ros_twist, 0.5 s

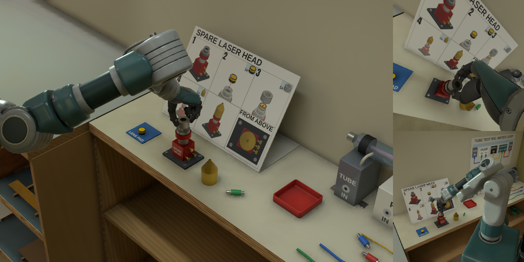R 512 -405 136, 0 1 -100, 78 -63 0, 29, tips 17 25 124, 23 70 125, 6 69 125, -10 40 65, -21 39 58. Base. Camera -966 -790 1222, 78 18 -59, 24 -97 1

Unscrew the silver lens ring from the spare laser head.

twist: {linear: {x: 0.001, y: 0.000, z: -0.001}, angular: {x: -0.01, y: 0.00, z: 0.98}}
gripper: {position: 0.012}
thumb: {thumb_x: 0.003, thumb_y: 0.028, thumb_z: -0.015}
index: {index_x: -0.002, index_y: -0.021, index_z: -0.008}
middle: {middle_x: -0.001, middle_y: -0.019, middle_z: -0.007}
ring: {ring_x: 0.000, ring_y: 0.000, ring_z: -0.008}
little: {little_x: 0.001, little_y: 0.001, little_z: -0.006}
cmd_vel: {linear: {x: 0.000, y: 0.000}, angular: {z: 0.000}}
